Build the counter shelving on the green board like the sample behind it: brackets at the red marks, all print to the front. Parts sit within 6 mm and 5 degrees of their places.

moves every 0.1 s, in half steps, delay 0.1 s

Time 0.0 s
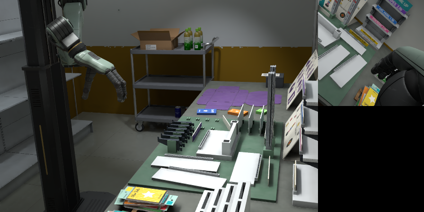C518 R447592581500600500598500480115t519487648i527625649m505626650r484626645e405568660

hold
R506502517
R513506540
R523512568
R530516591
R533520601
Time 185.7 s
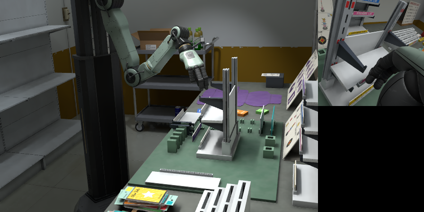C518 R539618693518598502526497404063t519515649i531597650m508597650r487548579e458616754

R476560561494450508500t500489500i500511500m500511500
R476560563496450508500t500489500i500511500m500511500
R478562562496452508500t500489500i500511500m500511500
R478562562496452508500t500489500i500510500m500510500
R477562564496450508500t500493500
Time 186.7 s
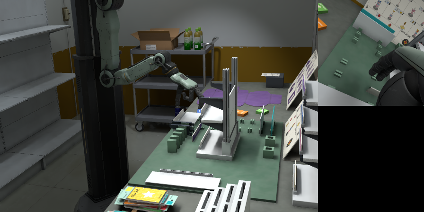C518 R527649725500600500592500460105t519494649i531618650m508618650r487548579e426619772

R491532524499480503500
R494526515501488502500
R498520507
R498512501500500500500
hold
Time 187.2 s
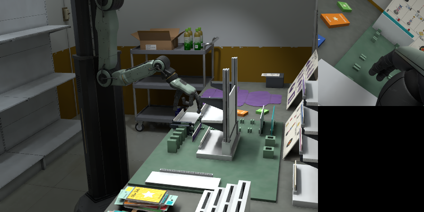C518 R526656729499600500595501470105t519494649i531618650m508618650r487548579e423619773

hold
R500504500
R499524498
R499544496
R499548498499500498500
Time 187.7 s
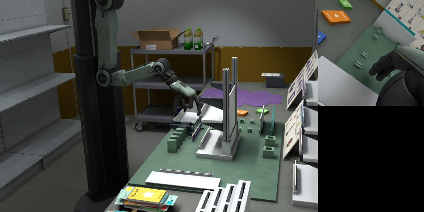C518 R526661729498600500595502470105t519494649i531618650m508618650r487548579e422619774

R500542500
R500532500
R500520500
R500510500
hold
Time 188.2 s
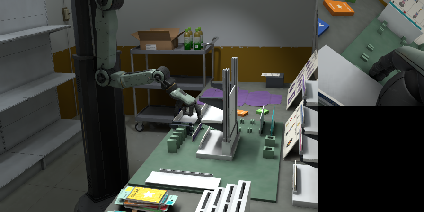C518 R526669729499600500595501470105t519494649i531618650m508618650r487548579e421619775

hold
Rt500502500m500499500
Rt500505500i500496500m500495500
Rt500508500i500493500m500492500
Rt500510500i500491500m500489500
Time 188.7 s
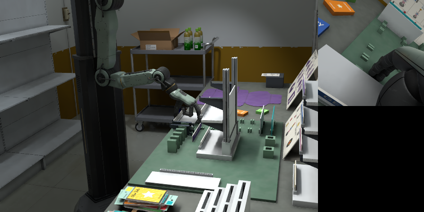C518 R526669729499600500595501470095t519499649i531614651m508614650r487548579e421619775

Rt500501500i500491500m500495500
Rt500502500i500501500m500499500
Rt500511501i499500500m500497500r500500498
Rt501519501i499497501m500495500r500500496
Rt501518501i499494501m500493500
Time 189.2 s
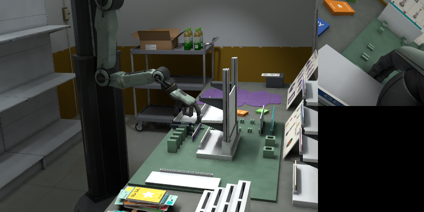C518 R526669729499600500595500470090t520503649i530612650m508612650r487548577e421619775

Rt500517500i500492500m500491499r500500496
Ri500491500m500490499r500500497
Rr500500497
Rr500501497
R500496500
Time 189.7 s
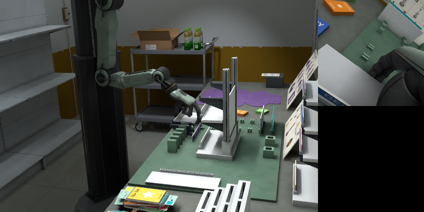C518 R526669729499600500595501470089t519503649i531611650m508611650r487549571e421619775

R500476500i500493501r500501497
R501450502
R502424506r500501498
R502406512
R502398512r500502499
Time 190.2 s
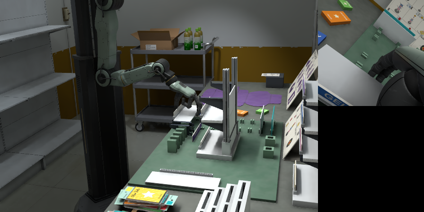C518 R526653730500600500595500470089t519503649i531611650m508611650r487550569e423619774

R502398506
R503404484
R506410460
R508424436
R509436419
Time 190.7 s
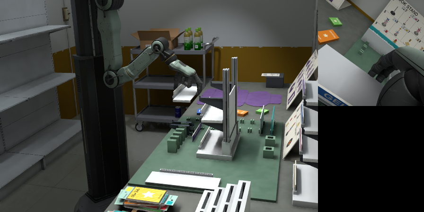C518 R527628723500600500595500470089t519503649i531611650m508611650r487552568e437620765

R509442413
R507444413
R507444413
R507444413
R507444413
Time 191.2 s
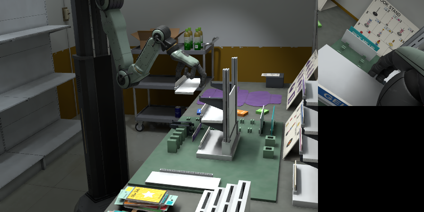C518 R529612699499600500595501470089t519503649i531611650m508611650r487552568e456615746

R509446413
R512448414
R517454412
R527466411
R538478412
